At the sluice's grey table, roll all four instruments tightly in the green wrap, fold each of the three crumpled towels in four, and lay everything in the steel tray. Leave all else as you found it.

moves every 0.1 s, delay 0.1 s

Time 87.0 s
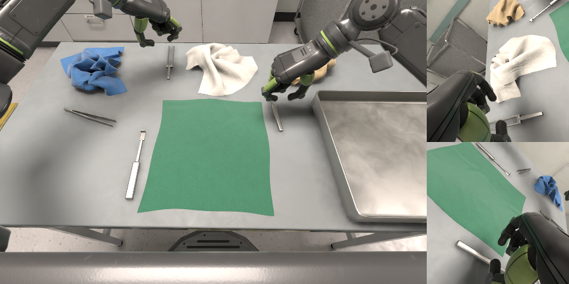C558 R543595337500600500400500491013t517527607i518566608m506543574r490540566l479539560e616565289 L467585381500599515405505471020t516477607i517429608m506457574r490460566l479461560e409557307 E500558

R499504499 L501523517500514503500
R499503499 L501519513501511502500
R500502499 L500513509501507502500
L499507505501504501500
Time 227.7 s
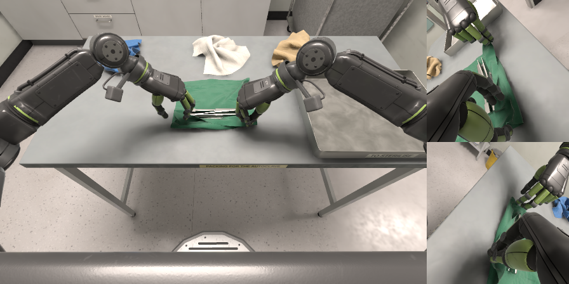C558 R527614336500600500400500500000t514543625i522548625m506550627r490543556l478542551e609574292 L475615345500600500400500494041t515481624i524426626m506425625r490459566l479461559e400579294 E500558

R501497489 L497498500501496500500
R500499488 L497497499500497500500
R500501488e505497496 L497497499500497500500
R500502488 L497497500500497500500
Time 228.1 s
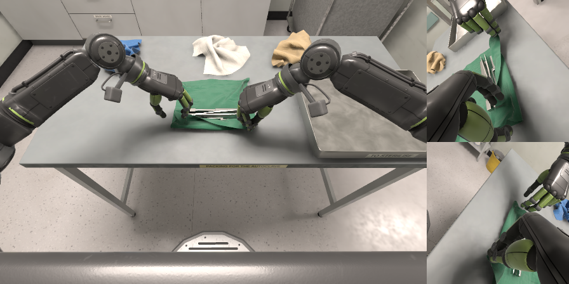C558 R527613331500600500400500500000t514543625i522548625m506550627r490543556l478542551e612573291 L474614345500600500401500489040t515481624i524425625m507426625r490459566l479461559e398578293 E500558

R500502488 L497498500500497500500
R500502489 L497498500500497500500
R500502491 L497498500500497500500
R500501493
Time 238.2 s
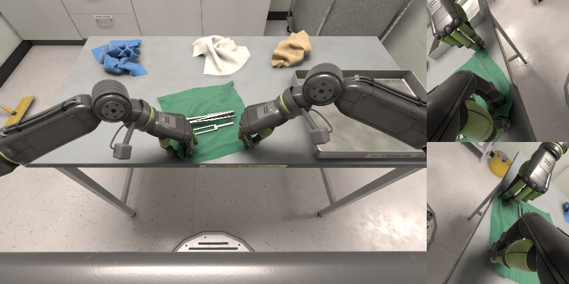C558 R528618321500600500400500500000t514543625i522548625m506550627r490543556l478542551e616575285 L480623320500600500401500486014t515470625i524440626m506440626r490459566l479461559e391583282 E500558

L502500499t500494499i500507499m500506499
L502500500t500494500i500506500m500506500
L502500500i500505500m500505500
L502500499t500493499i500506499m500506499
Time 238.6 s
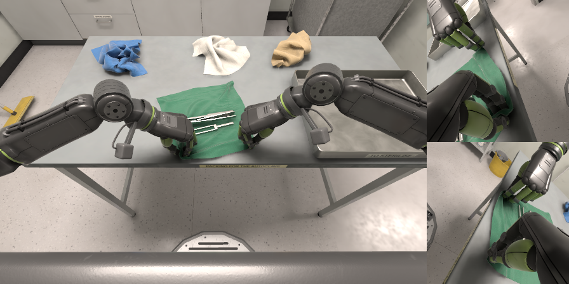C558 R528618321500600500400500500000t514543625i522548625m506550627r490543556l478542551e616575285 L481623320500600500401500486005t515466625i524446626m507446626r490459566l479461559e392583283 E500558

Lt500498499i499506498m500507499
Lt501486496i498506498m499506497r500500499l500500499
Lt502475491i496510496m498510494r500500497l500500497
Lt504467485i496513494m498513491l501500497
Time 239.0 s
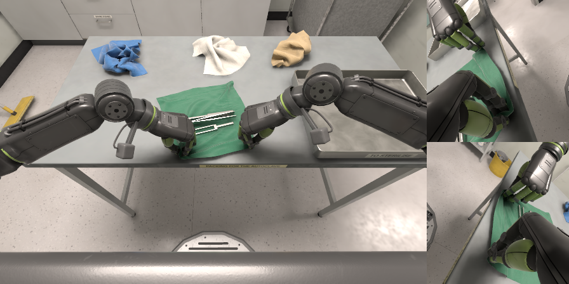C558 R528618321500600500400500500000t514543625i522548625m506550627r490543556l478542551e616575285 L482623320500600500401500486000t515465625i524450625m507450626r490459566l479461559e392583283 E500558

Lt504468486m499513492r500500497
Lr500500497l501499498
Li493510495l500500498
Lr500500497l500500498
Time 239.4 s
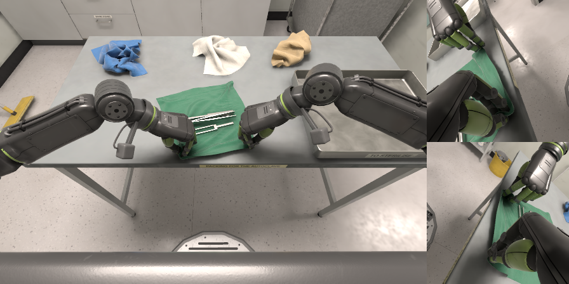C558 R528618321500600500400500500000t514543625i522548625m506550627r490543556l478542551e616575285 L482623320500600500401500486000t515462625i526452625m505450625r491460562l479460556e392583283 E500558

Lr499500497l500500498
R500499500 L499499500i498514494l500499498
R500498501 L499497500r500499497l500499498
R500496501 L499494501l500499498
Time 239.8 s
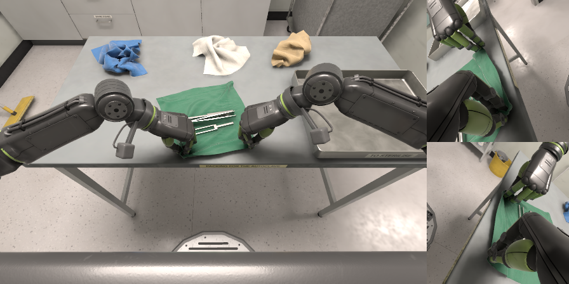C558 R528618321500600500400500500000t514543625i522548625m506550627r490543556l478542551e616575285 L481623320500600500401500486000t515461625i525451625m504450625r490460559l479460553e392583283 E500558

R499495502 L499491502i493511495r500499498
R499494504 L499488503m500514493r500499499l500499499
R500494505 L499486504i494512494
R500493505 L499487506500502500500i497515493r499499499
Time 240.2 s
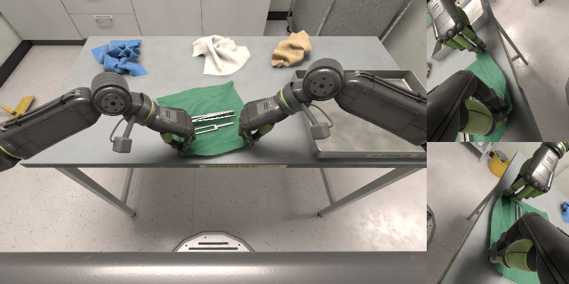C558 R528616323500600500400500500000t514543625i522548625m506550627r490543556l478542551e615574286 L481619321500600500401500486000t515460624i522449626m506450625r490458557l478459551e392582284 E500558

R500493507 L498488507500503500500r499499499
R500492508 L498489509500504500500
R501492509 L498490509500504500500
R501493508 L498490508500504500500
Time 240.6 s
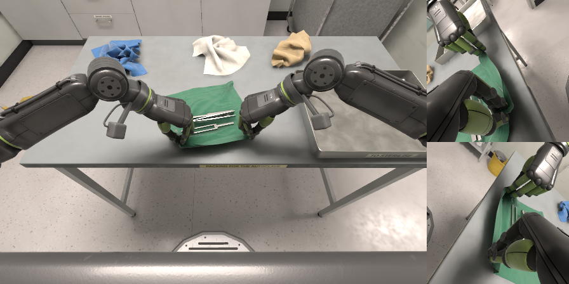C558 R528614326500600500400500500000t514543625i522548625m506550627r490543556l478542551e614573288 L480615325500600500400500491000t517461625i525450626m508450626r490457556l478458551e393580287 E500558

R500494506 L498491506500504500500t502470486
R500495505 L498494505501503500500
R501496503 L499496503
L499498501500501500500
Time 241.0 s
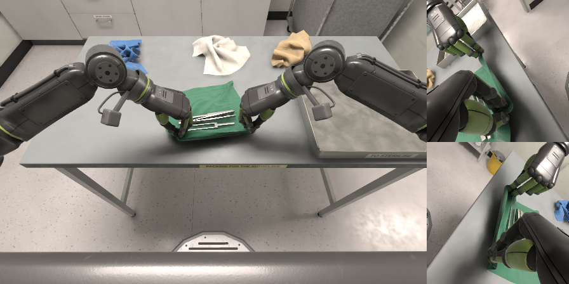C558 R528612329500600500400500500000t514543625i522548625m506550627r490543556l478542551e613572289 L480612328500600500400500496000t517461625i525450626m508450626r490457556l478458551e395579289 E500558

hold
hold
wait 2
R499498500 L500499499
R499497502 L500498499
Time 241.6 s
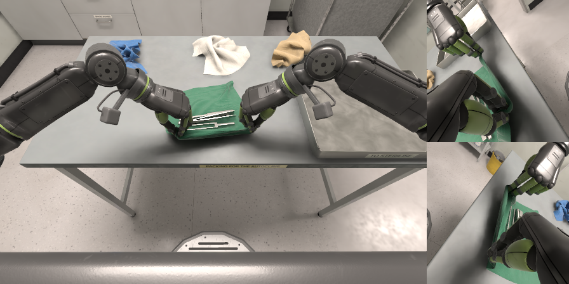C558 R528612330500600500400500500000t514543625i522548625m506549627r490543556l478542551e613572290 L479611328500600500400500497000t517461625i525450626m508450626r490457556l478458551e395578289 E500558

R499495503500499500500 L500498500
R498493505 L500497502500499500500
R497491506500499500500 L500497502
R497490507500498500500 L499497502
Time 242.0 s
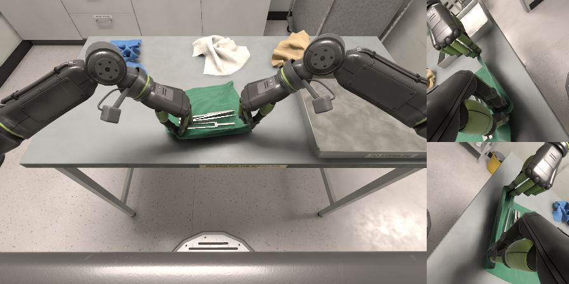C558 R527610332500600500400500499000t514543625i522548625m506549627r490543556l478542551e612572291 L480611329500600500400500496000t517461625i525450626m508450626r490457556l478458551e395578290 E500558

R497489508 L499496503500499500500
R497489508501499500500 L500496503
R497490508501498500500 L500496503
R497490508500498500500 L500496502
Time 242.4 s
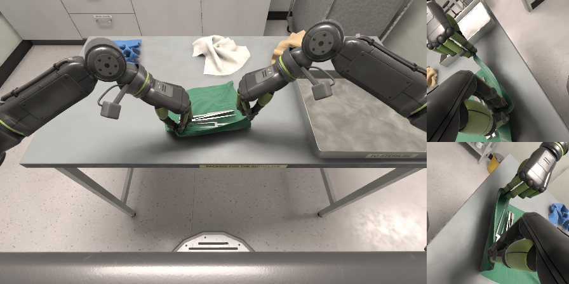C558 R526605335500600500400500497000t514543625i522548625m506549627r490543556l478542551e609570294 L479610330500600500400500495000t517461625i525450626m508450626r490457556l478458551e396578290 E500558

R497490508 L500496502501499500500
R497490508500499500500 L500496503
R497489508500498500500 L499496503500499500500
R497489508500498500500 L499496504499499500500
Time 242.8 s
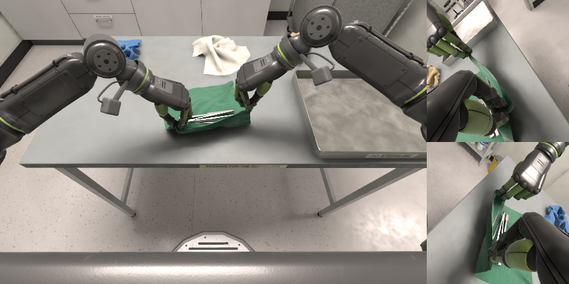C558 R525601340500600500400500494000t514543625i522548625m506549627r490543556l478542551e606569297 L479609332500600500400500494000t517461625i525450626m508450626r490457556l478458551e396577291 E500558

R498490508499498500500 L499494505499499500500
R497490508 L499493506499499500500
R497491509499499500500 L499492507499499500500
R497491509499498500500 L499492507499499500500
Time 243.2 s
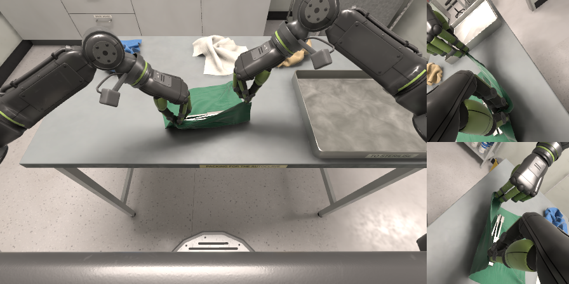C558 R524597344500600499400500492000t514543625i522548625m506549627r490543556l478542551e602567301 L479607335500600498400500492000t517461625i525450626m508450626r490457556l478458551e397576292 E500558

R498490509499498500500 L498492507498499500500
R498490508498498500500 L498491508498499500500
R498490508498498500500 L498491508499499500500
R497490509498498500500 L498491507499498500500
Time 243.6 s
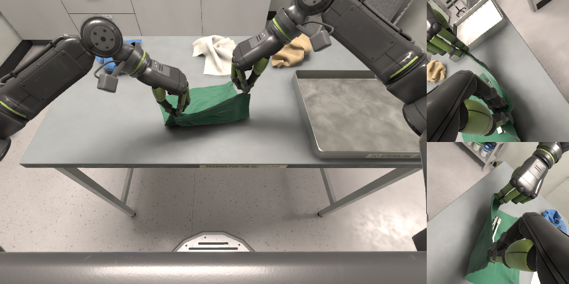C558 R523594348500600496401500489000t514543625i522548625m506549626r490543556l478542551e598565304 L478603338500600496400500491000t517461625i525450626m508450626r490457556l478458551e399575294 E500558

R498490509e489491508 L498491508498498500500e504491507
R498490508498498500500e489490507 L498490508498499500500e505491508
R498490508498498501500 L498490508498499501500
R498490508498498501500 L498490508498498500500
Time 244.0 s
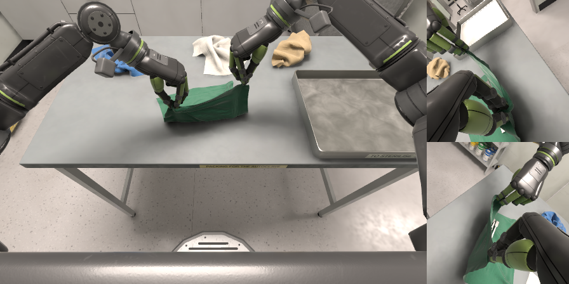C558 R522590352500600493401499486000t514543625i522548625m506549626r490543556l478542551e593561307 L477600342500600493401500488000t517461625i525450626m508450626r490457556l478458551e400572297 E500558

R499491507498498500500 L499491507498498500500
R498492505499498500500 L499492506
R499493503 L499494504499500500500
R500495502 L499496502499500500500
